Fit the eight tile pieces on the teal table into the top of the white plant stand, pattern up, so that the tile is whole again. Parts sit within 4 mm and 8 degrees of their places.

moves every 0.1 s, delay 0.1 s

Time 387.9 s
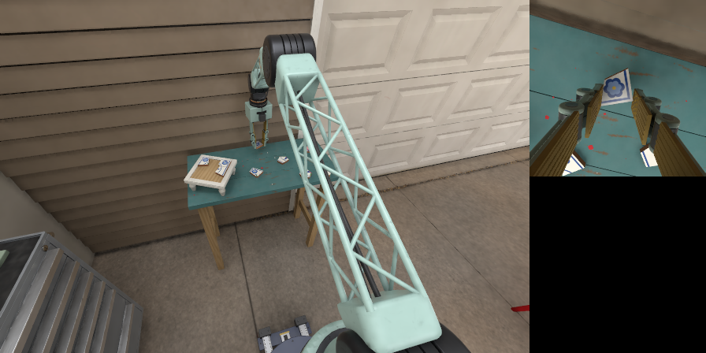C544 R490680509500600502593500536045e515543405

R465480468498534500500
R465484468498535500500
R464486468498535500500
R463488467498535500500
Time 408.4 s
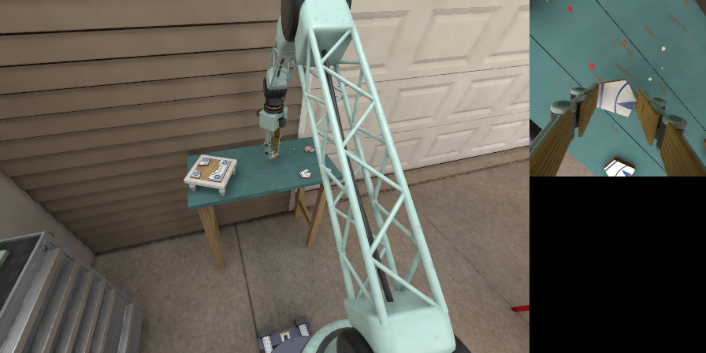C544 R507675481500600501555499584058e526515393

R449482472498493500500
R449485472498493500500
R448487471498492501500
R447489471499492501500
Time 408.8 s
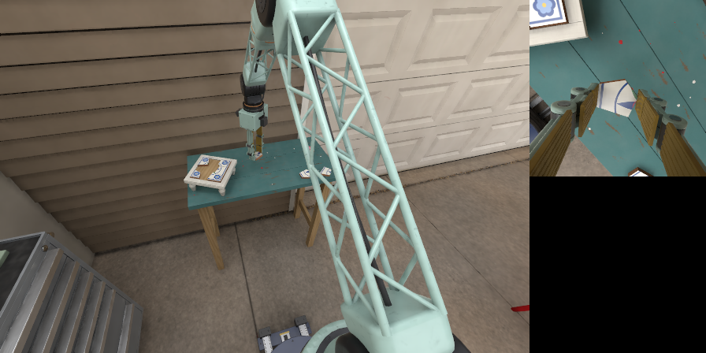C544 R486668469501600501546499589058e513507384

R447490471499492501500
R447492471499493501500
R447493471498493501500
R447495470498492501500
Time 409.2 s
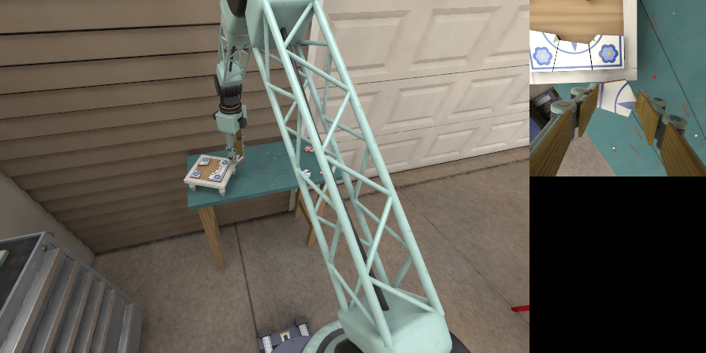C544 R464664456501600501536499593058e500502375

R447498471499492501500
R448499471499493501500
R451502473499494501500
R457505477499495501500
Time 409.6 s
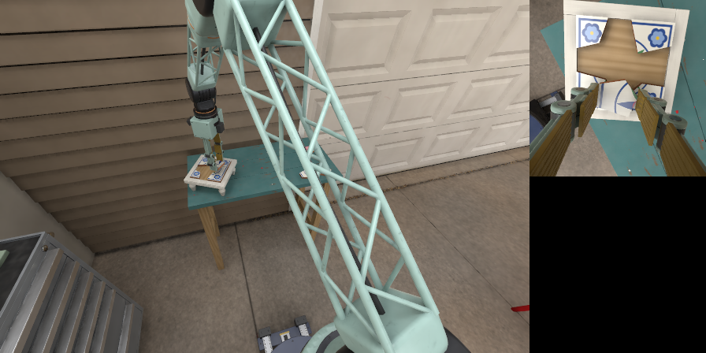C544 R442663444501600501526499597058e488501368

R470509484499496501500
R483510491
R493509496500499502500
R499507499
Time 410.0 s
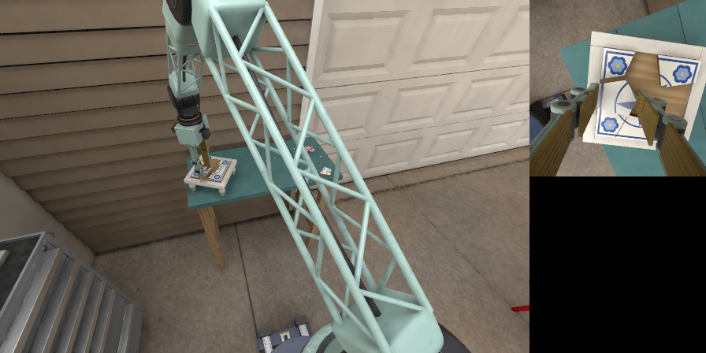C544 R430667437501600500521500598058e479503364

R501505500
R500503501
hold
hold
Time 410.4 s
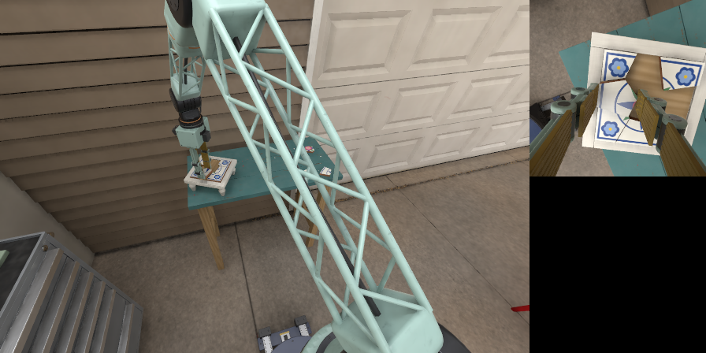C544 R430669437500600500521500598058e479504365

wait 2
R501501500
R501502500
R501504500
R500504500
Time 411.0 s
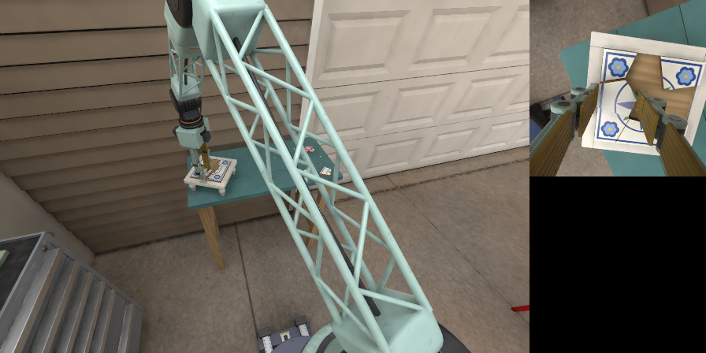C544 R431669437500600500521500598058e479504365

R500505500
R500504500
R500504500
R500504500
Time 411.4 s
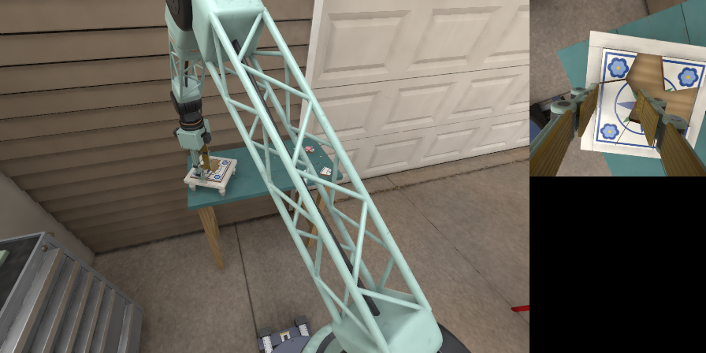C544 R431671437500600500521500598058e478505366

R500505500
R500504500
hold
hold
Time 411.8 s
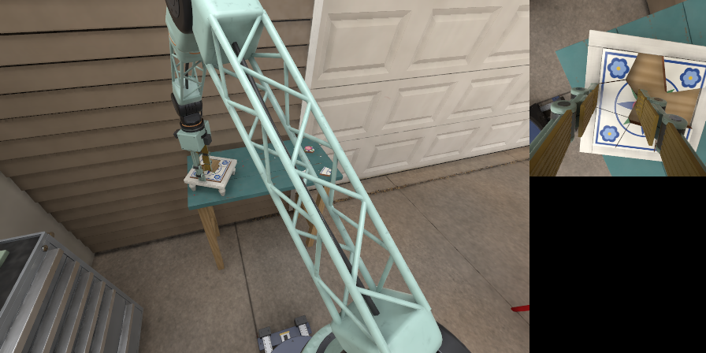C544 R431673437500600500521500598058e478506367

R500500500500500500510
R500500500500500500505
hold
hold
hold
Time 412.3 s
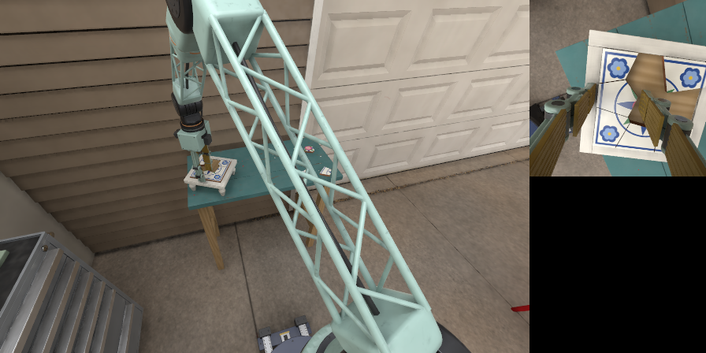C544 R431673437500600500521500598067e478506367

hold
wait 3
R501492500
R505483501
R520475504500503500500
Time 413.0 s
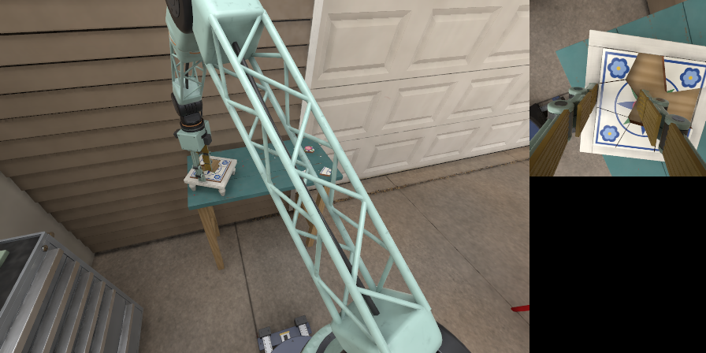C544 R431672437500600500521500598063e478505366

R537475507500506500500
R552481510499512500500
R559490512499517500500
R562498513499521500500
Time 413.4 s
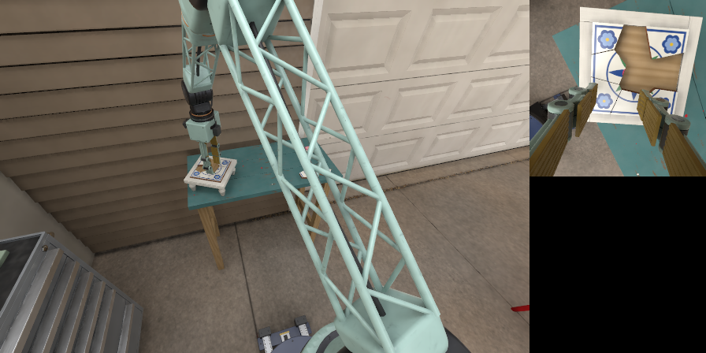C544 R444662441500600501530499596063e488497365

R563501512499523499500
R563502512500524499500
R562504512500524498500
R562506512500524498500
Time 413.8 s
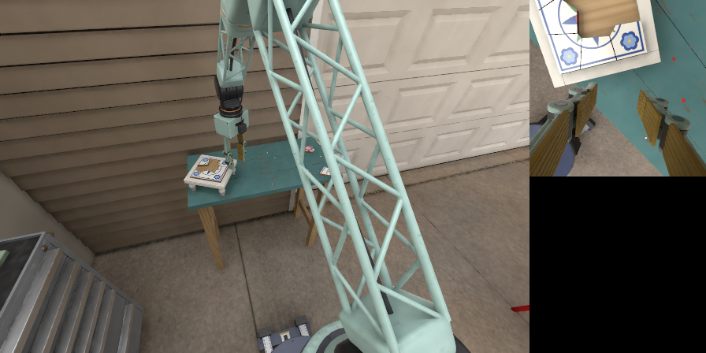C544 R470662446498600500559501581063e504493369

R561507512499523498500
R562508512499523499500
R562508512500524499500
R562510512500524498500
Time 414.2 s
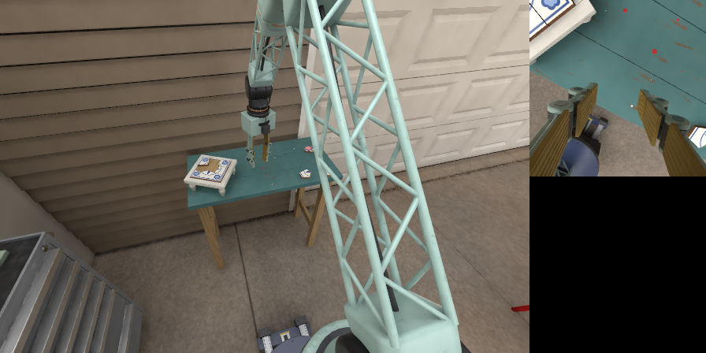C544 R496664451498600499583502556063e519493374

R561510512500524498500
R561510513501524498500
R561510512501523498500
R561511512500523498500
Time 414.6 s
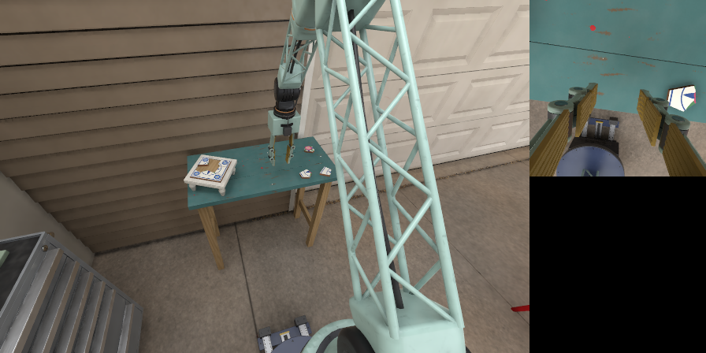C544 R522669457499600499597502523063e534496379

R561512512500524498500
R561512512501524498500
R560512512501523498500
R560513513501523499500
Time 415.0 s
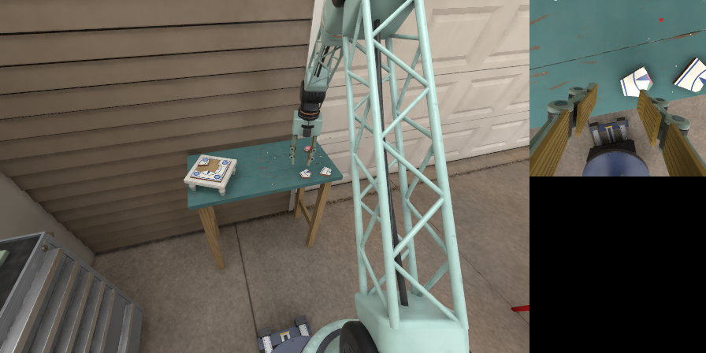C544 R548673462499600499599501488063e550500384

R559515512501523499500
R556513511501520498500
R548513509501516498500
R535511508501511498500
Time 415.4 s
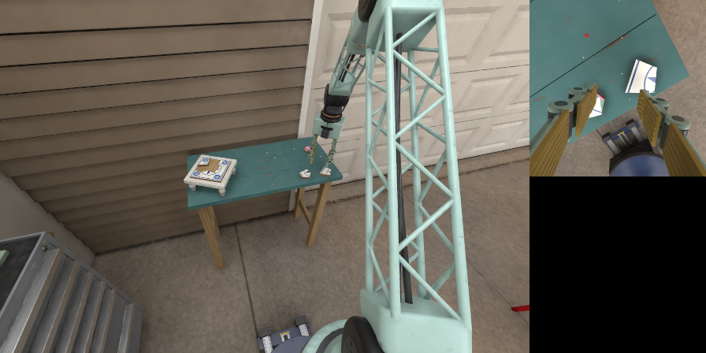C544 R573679467498600499590501456063e566507389

R522509504501507498500
R509507503501503498500
R502506501
R499505500
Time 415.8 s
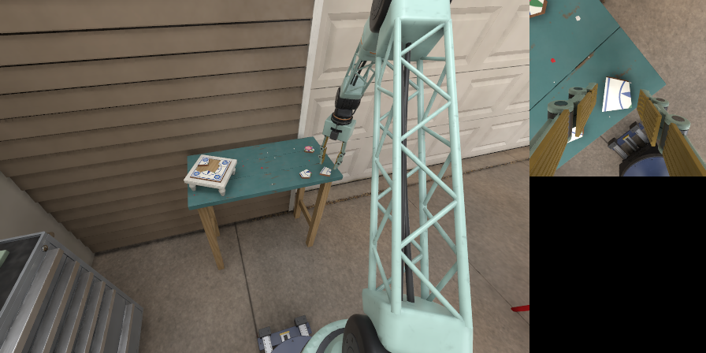C544 R584683470499600500584501446063e572512391

R499503499
R500501500
hold
hold
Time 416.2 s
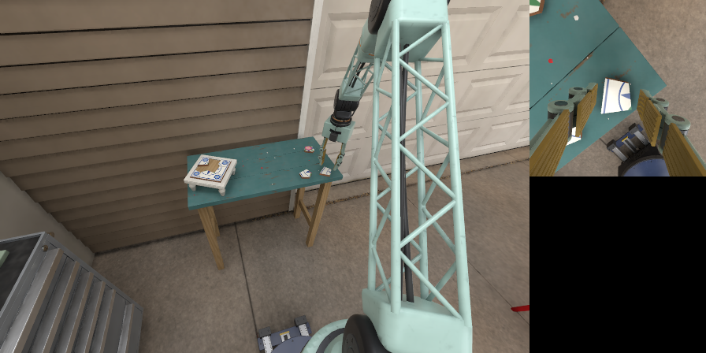C544 R584684470500600500584500446063e572512392

R500505500
R500511500
R501516500
R501517500
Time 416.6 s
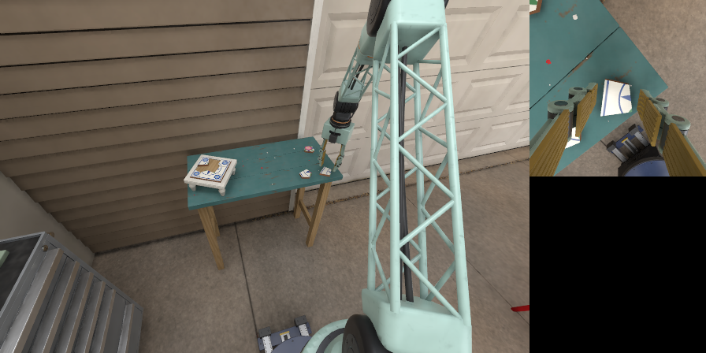C544 R584687470500600500584500446063e572514392

R500514500
R500511500
hold
R500502500
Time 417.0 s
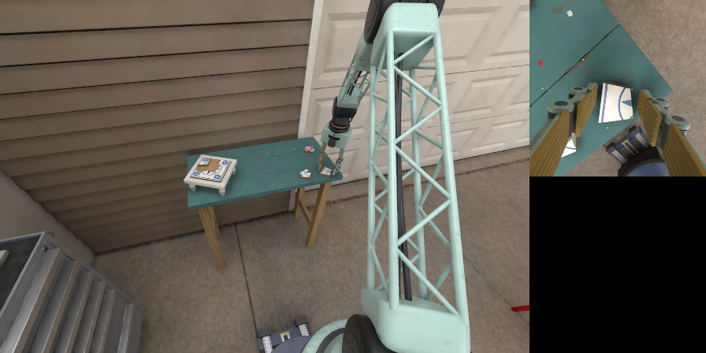C544 R584693470500600500584500446063e572518395

hold
R500500500500500500475
hold
hold
hold
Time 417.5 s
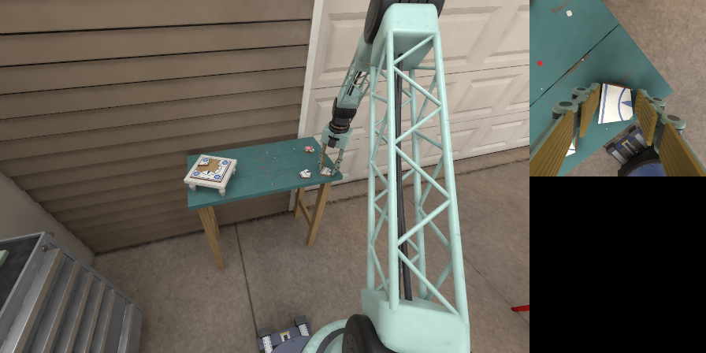C544 R584693470500600500584500446049e572518395

hold
hold
R497492500
R491484500
R475475499500502500500
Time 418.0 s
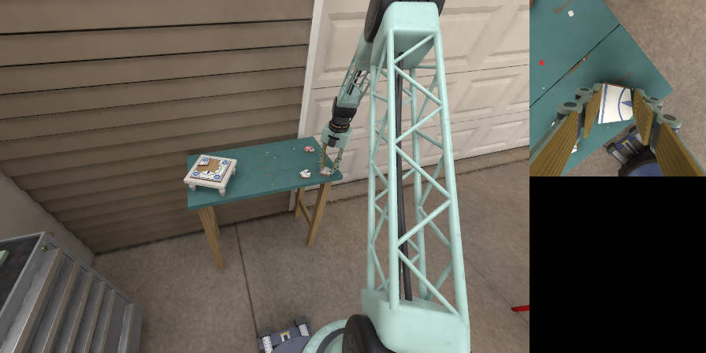C544 R583691470500600500584500446048e572517394

R459473499500505500500
R447474497499508500500
R442478497499511500500
R439482497499514501500
